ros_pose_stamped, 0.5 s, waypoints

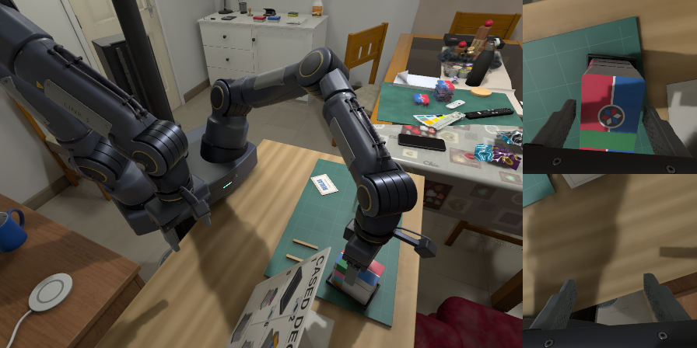R 353 -149 178, 0 0 -100, 10 -99 0, 72. L 627 86 101, 0 0 -100, 9 -100 0, 72. Base. Camera 725 -254 647, -57 48 -67, 67 74 -5
right_pose: {position: {x: 0.3526, y: -0.1490, z: 0.1780}, orientation: {x: 0.999, y: 0.052, z: -0.001, w: 0.002}}
right_gripper: {position: 0.0724}
left_pose: {position: {x: 0.6267, y: 0.0861, z: 0.1015}, orientation: {x: -0.999, y: -0.047, z: -0.001, w: 0.002}}
left_gripper: {position: 0.0724}
base: {forward: 0.0000, left: 0.0000, turn_left: 0.000}

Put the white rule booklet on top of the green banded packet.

right_pose: {position: {x: 0.3526, y: -0.1488, z: 0.1780}, orientation: {x: 0.999, y: 0.052, z: 0.000, w: -0.002}}
left_pose: {position: {x: 0.5824, y: 0.1265, z: 0.1515}, orientation: {x: -1.000, y: -0.004, z: 0.000, w: 0.002}}
left_gripper: {position: 0.0844}
base: {forward: 0.0004, left: -0.0002, turn_left: 0.000}
